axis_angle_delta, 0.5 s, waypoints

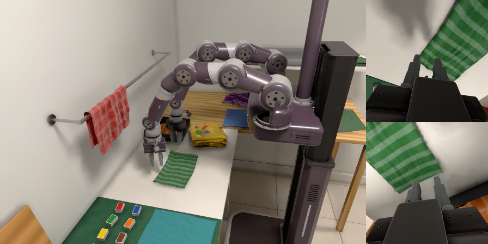R 503 -15 841, 3 9 -100, 94 -34 0, 29. L 539 174 839, -1 0 -100, -95 -32 1, 29. Base. Camera 128 1053 1565, 26 -84 -48, -96 -27 -5

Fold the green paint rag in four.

right position: -5.5 0.1 0.0; rotation: 0.18 -0.15 -0.97 32.3
left position: -1.1 -7.7 -0.1; rotation: 0.03 -0.02 1.00 33.7
base: 0.0 0.0 0.0
